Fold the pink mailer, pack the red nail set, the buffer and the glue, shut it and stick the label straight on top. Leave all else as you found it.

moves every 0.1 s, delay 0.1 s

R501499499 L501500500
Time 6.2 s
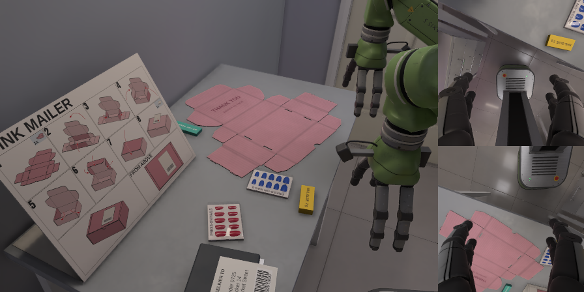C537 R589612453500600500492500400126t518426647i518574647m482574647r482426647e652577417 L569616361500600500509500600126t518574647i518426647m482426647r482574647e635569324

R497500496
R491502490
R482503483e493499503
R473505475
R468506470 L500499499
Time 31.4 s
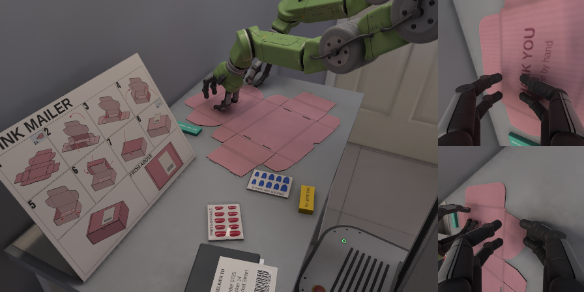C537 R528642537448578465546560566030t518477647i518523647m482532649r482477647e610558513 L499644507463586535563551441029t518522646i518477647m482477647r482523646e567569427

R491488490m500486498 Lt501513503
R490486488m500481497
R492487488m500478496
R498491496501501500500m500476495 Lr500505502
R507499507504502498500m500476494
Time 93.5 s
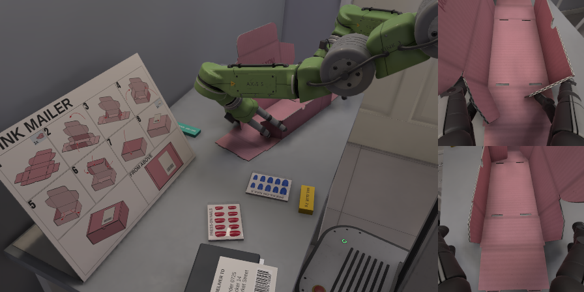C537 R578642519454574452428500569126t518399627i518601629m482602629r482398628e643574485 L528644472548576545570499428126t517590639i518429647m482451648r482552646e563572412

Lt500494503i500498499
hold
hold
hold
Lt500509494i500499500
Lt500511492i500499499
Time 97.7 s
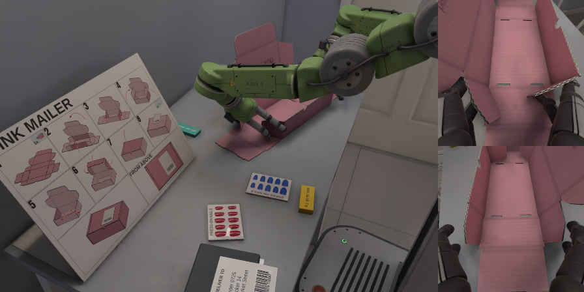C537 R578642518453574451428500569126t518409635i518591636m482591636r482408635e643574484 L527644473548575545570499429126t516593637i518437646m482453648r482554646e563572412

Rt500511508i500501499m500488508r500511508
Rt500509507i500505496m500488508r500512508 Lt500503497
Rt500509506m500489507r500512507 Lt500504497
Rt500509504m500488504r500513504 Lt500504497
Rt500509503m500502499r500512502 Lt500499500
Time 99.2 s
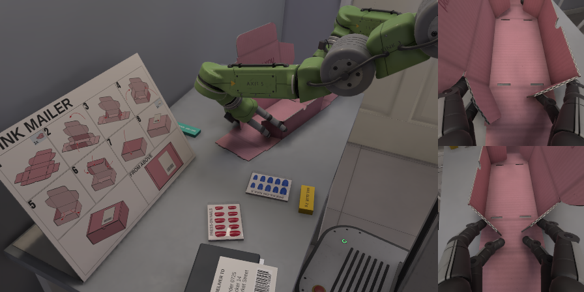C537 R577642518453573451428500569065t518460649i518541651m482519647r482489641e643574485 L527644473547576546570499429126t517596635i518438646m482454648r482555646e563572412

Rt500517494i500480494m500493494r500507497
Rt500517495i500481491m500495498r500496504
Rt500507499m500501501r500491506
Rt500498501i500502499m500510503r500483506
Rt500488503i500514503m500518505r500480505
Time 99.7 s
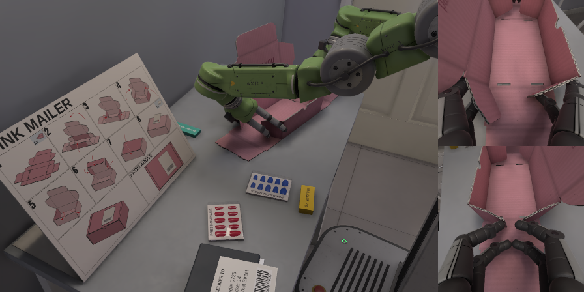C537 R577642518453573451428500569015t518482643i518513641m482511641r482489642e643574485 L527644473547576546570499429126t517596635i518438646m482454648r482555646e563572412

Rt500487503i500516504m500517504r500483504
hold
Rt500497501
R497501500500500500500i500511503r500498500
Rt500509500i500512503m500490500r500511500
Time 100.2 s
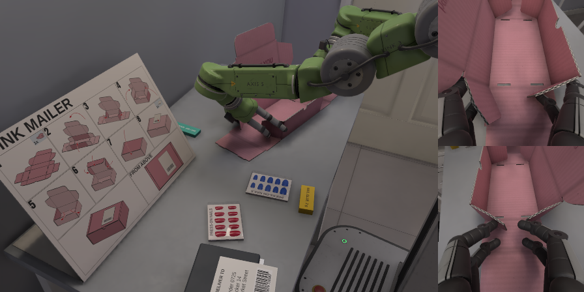C537 R578642518453573451428500569033t518470646i518519643m482528645r482472646e643574484 L527644473547576546571499429126t517596635i518438646m482454648r482555646e563572412

R496502499499500500500t500506501i500513504m500493501r500508501
R495503498499500501500t500498500i500515503m500502501r500498501
R493504496498501501500t500489500i500516503m500513501r500487500
R490505493498501501500t500488500i500517503m500514500r500485500 Lt500499501
R486504489t500491500i500520504 Lt500498501
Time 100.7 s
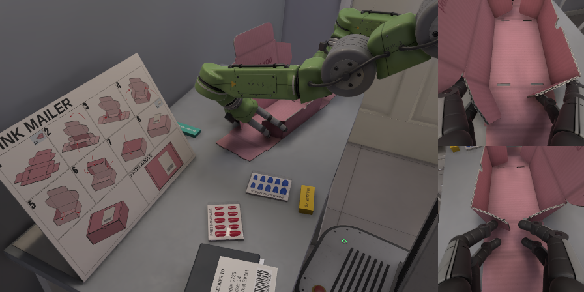C537 R576643516451571449428500569038t518466646i518520643m482532647r482468647e643575484 L527644473546575547572499430126t517596635i518437646m482453648r482554646e563573412

R484502487t500494500i500524504 Lt500499500
R482501486i500527504m500502500
R482501486i500531504 Lt501499500
R482501487t501497501i500533503
R484501486t501499501i500517500
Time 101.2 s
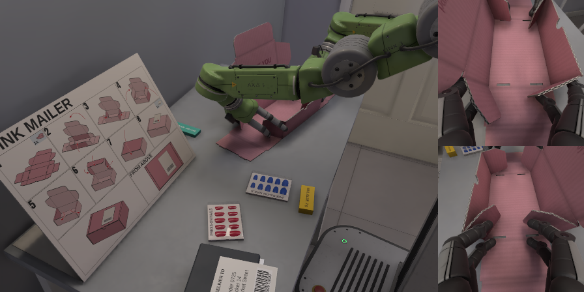C537 R568643508451571449427500569068t518462646i518545647m482536646r482464647e644575483 L527644473546575547572499431126t517596634i518437646m482453648r482554646e564573412

R487500486t500503500i500497499m500495499r500506499
R489500488t500513498i500474497m500482497r500518497
R492500492t500522494i500459491m500469491r500531491
R495501496t500523493i500461489m500471490r500529490
Rt500507498i500484496m500491497r500509497
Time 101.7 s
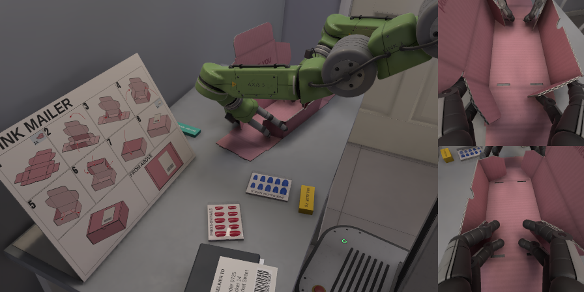C537 R563643503451571449428500569016t519482642i518514640m482510639r482490640e644575482 L527644473546575547572499431126t517596634i518437646m482453648r482554646e564573412

Rt500492503i500507504m500512505r500488505
Rt500482506i500523508m500524508r500476508
hold
Rr500488502
Rt500497500
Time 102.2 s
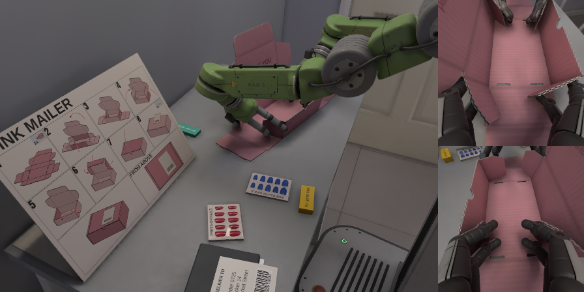C537 R563643503451571449428500569044t519469646i518529646m482530646r482471646e644575482 L527644473546575547572499431126t517596634i518437646m482453648r482554646e564573412

Rt500498500i500504500m500503500r500497500
R500500500t500497500m500503500r500497500
Ri500504500r500497500
Rm500502500r500497500
Rt500498500m500502500r500497500
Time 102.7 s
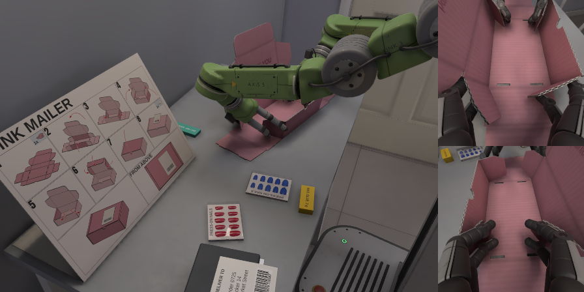C537 R563643503451571449428500569050t519466646i518532646m482533646r482468646e644575482 L527644473546576547572499431126t517596634i518437646m482453648r482554646e564573412

Ri500503500
hold
Rr500497500
hold
R499501500m500501500
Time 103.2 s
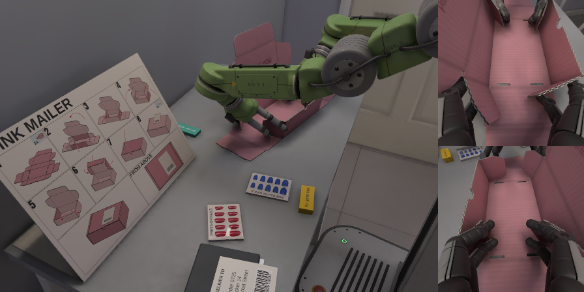C537 R563643503451571449428500569053t519465646i518534646m482534646r482467646e644575482 L527644473546576547572499431126t517596634i518437646m482453648r482554646e564573412

R497503499500499500500
R496506499i500502501m500502501r500497501
R495508499500499500500t500499500i500503501r500496501
R494509498500499500500 L506512498
R494511497500498500500r500498501 L506509499
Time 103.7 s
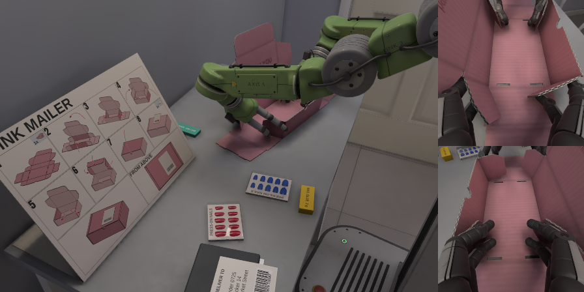C537 R562644503452571448426499568055t519464646i518536647m482533646r482462646e642576484 L528644473546576546572499431126t517596634i518437646m482452648r482553646e564573412

R495512496i500502500m500505501 L505504500
Rm500507501 L505500501502500500500t500498503
R499512495m500509502r500503502 L506498502503497499500t500493506
Rm500511502r500505502 L509502502503495499500t499490507r500498501
Rm500512502r500506502 L510506502503495500500t500487509r500499500
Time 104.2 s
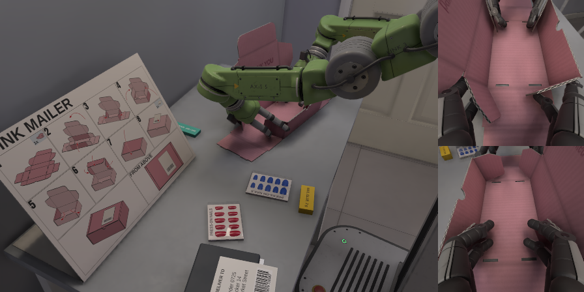C537 R560644503454572448425500567056t519464646i518536647m482531645r482459645e641576485 L529644472545574549575499433126t515596635i518437646m482451649r482550648e567573410

Rm500513503r500507503 L510511502502496500500t502489507
Rm500511503 L508514503t504492505r500497500
R499512496m500511503r500505503
L508514504
Rr500504502 Lt502501499
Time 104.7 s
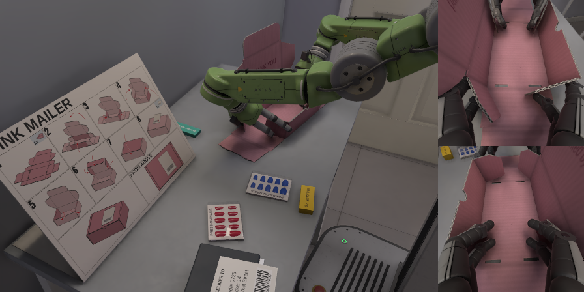C537 R561644503453572448425500567057t519464646i518537647m482535646r482463646e641575485 L530644472545573551576499435126t516595635i518438646m482450648r482549646e567573410

Rm500511502 Lt502499501
R499511499499500501500t500504500i500496500m500499501r500506501 Lt503496503
R503506503499499501500t500510500i500490500m500491501r500511500 Lt504491507
R509501511499498501500t500512500i500488500m500488500r500512500 Lt505488509
R518498523t500505500i500494500r500512499 Lt505486510
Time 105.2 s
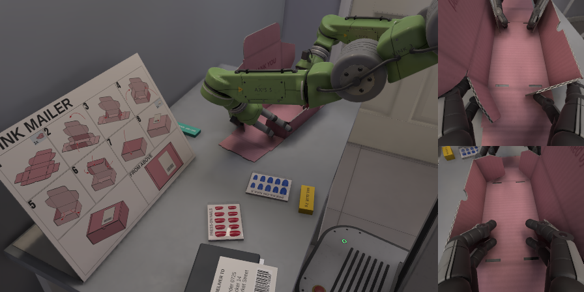C537 R563644504454571447424500565040t519473646i518529647m482531647r482471647e641575485 L530644472545573551576499435126t516597634i518439646m482452648r482550646e567574410

R524494532500499500500t500504500i500495500m500494499 L508514502
R526491535500499500500t500503500i500495499m500495499r500505499
R523489534t500514496i500480494m500482494r500518494
R516481534t500522491i500469486m500470487r500530487
R509473532t500497501i500503501m500503501r500497501
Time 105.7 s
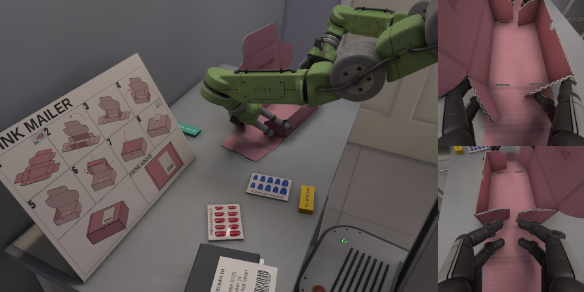C537 R575638522454570446424500565005t519488643i518509641m482509641r482491641e639573491 L530644472545573551576499435126t519591639i518439647m482452648r482551646e567574410

R503469530r500486505
R495468526500501500500i500518507
R485468522500503500500
R480471517500503499500
R481478512500502499500
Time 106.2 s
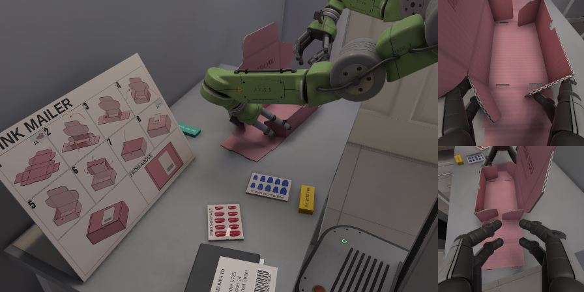C537 R571621534453571448426500567029t519477647i518522647m482522646r482477646e635566500 L530644472545573551576499435126t519591639i518440647m482452648r482551646e567573410

R487486508500502500500
R494494504
hold
hold
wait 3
R500501501
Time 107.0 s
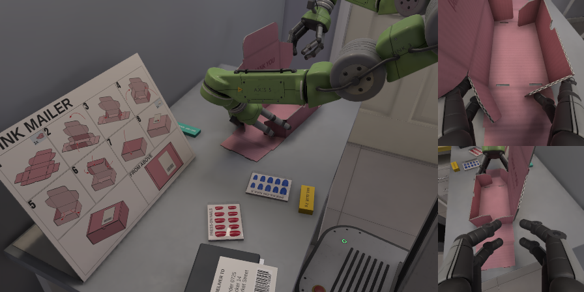C537 R568617537452571449427500568030t519477647i518523647m482523646r482477646e634565501 L530644472545573551576499435126t519591639i518440647m482452648r482551646e567573410

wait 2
Lt500501499
Lt500507494
Lt500512490
Lt500512489i500508501
Lt500504496i500509501
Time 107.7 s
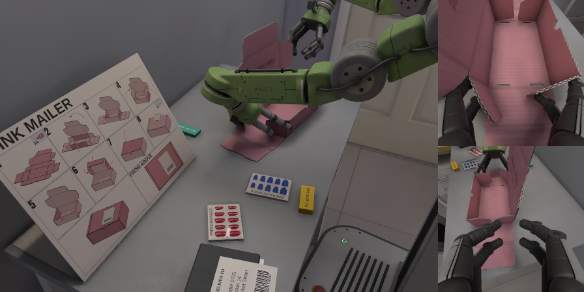C537 R568617537452571449427500568030t519477647i518523647m482523646r482477646e634565501 L529644472544574551576499436126t519602630i518441647m482454648r482552645e568574410

Lt500497503i500510501
Lt500494506
Lt500495505
hold
Lt501493506
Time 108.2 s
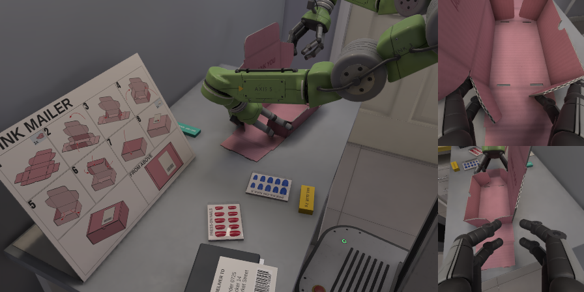C537 R568617537452571449427500568030t519477647i518523647m482523646r482477646e634565501 L529644473544574551576499435126t519600631i518442647m482454648r482552645e568574410

Lt501492507
Lt501491507
Lt501493505
Lt501496503
R496501498 Lt502497502
R492501494500499500500
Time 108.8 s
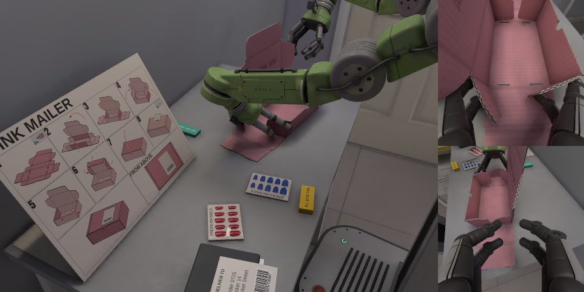C537 R568617537452571449427500568030t519477647i518523647m482523646r482477646e634565501 L530644472544573551576499435126t519598633i518442647m482453648r482552646e568574410

R485501490
R480500486500498500500
R480500486
R485500489500499500500
R492500494
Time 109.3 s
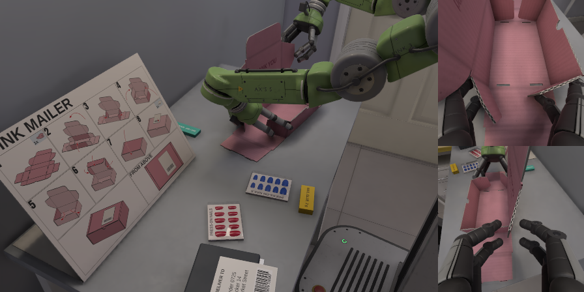C537 R559617530453571447425500566030t519477647i518523647m482523646r482477646e631565500 L529644472544574551576499435126t520598633i518442647m482453648r482552645e568574410

hold
R499501500
hold
Rt500501500i500499500
Rt500505500i500495500m500496500r500504500
hold
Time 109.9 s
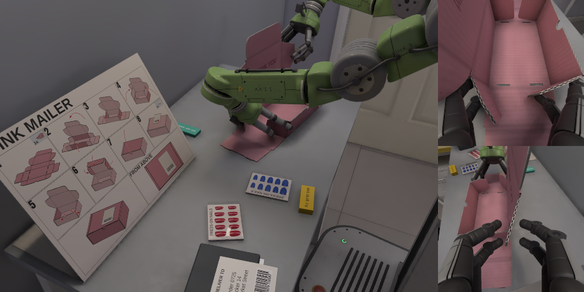C537 R558617529453571447425500566027t519478647i518521647m482522646r482478646e631565500 L529644472544574551576499435126t520598633i518442647m482453648r482552645e568574410

Rt500505500i500495500m500496500r500504500
Rt500505500i500495500m500496500r500504500
Rt500505500i500495500m500496500r500504500
Rt500505500i500495500m500496500r500504500
Rt500505500i500495500m500496500r500504500
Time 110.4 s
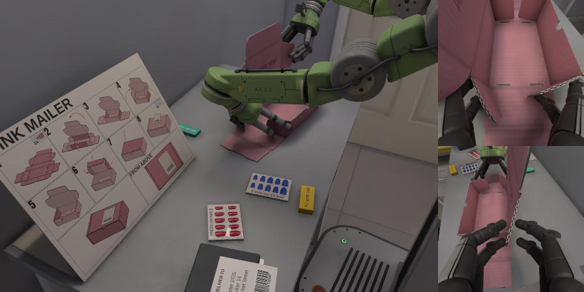C537 R558617529453571447425500566011t519487647i518514647m482516646r482484646e631565500 L529644472544574551576499435126t520598633i518442647m482453648r482552645e568574410

Rt500505500i500495500m500496500r500504500
Rt500505500i500495500m500496500r500505500
Rt500505500i500500499m500496500r500499500
Rt500505500i500501500m500496501r500499500
Rm500496501
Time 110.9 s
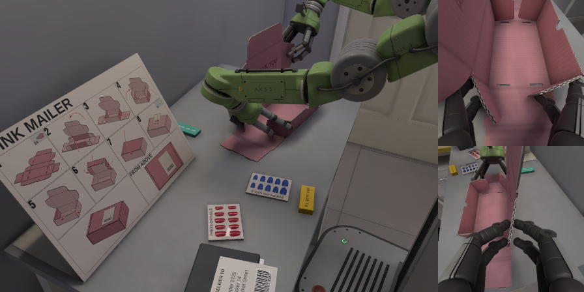C537 R558617529453571447425500566002t519494647i518512647m482510647r482486647e631565500 L529644472544574551576499435126t520598633i518443647m482453648r482552645e568574410

Rt500500499m500495500
Rt500502499i500496499m500497499r500503499
R498500501499497500500t500507497i500489495m500491495r500510496
R497500502499494500500t500513495i500482492m500485492r500517493
R494500504500490500500t500514493i500480490m500484491r500518492
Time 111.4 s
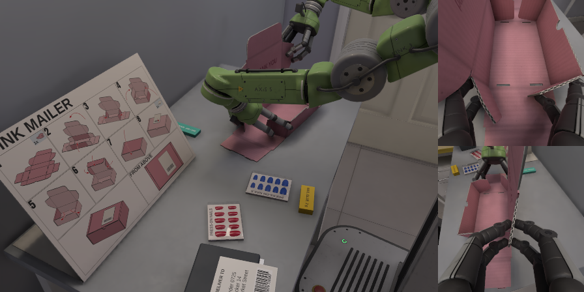C537 R558617529456570445422500563000t519496646i518510646m482504645r482489645e630565502 L529644472544574551576499435126t520599633i518442647m482453648r482552645e568574410

R491500505501486500500r500516493
R490500504500483500500
R491500503500482500500
R492501502500482500500
R492501501501482500500
